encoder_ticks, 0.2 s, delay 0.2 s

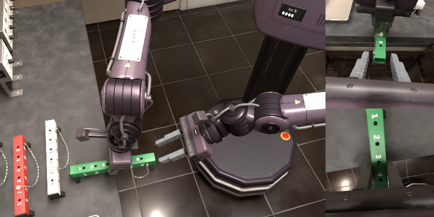R joints 90 34 -94 56 -83 -13 168, 643 -334 889, 15 -22 -96, -83 -56 0, 25. L joints 90 7 -112 84 -10 -18 -77, 570 -223 926, 48 -72 -50, -83 -56 0, 39. Torso joints 688. Camera 906 -80 1639, -53 -23 -82, -40 92 1
3069,2431,979,2683,1102,1900,3957,25,3070,2126,772,3007,1930,1845,1170,39,688

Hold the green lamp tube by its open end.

3068,2430,979,2678,1102,1905,3952,0,3044,2092,749,2956,1961,1850,1163,39,688
